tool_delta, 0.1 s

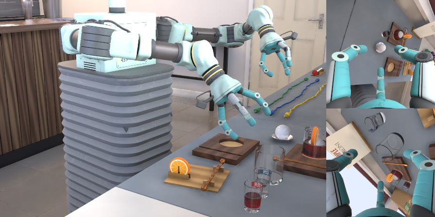R 237 331 1048, 59 72 -38, 17 34 92, 112, tips 0 -64 146, 55 32 146, -55 32 146. L 439 260 1476, 25 77 -59, 31 -64 -71, 70, tips 0 43 147, 37 -21 147, -37 -21 147. Base. Camera 1249, 0 27 96, 100 0 0

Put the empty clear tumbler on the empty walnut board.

R505519502495508498501t500500500i500500500m500500500 L500500500500500500501t500500501i500500500m500500500
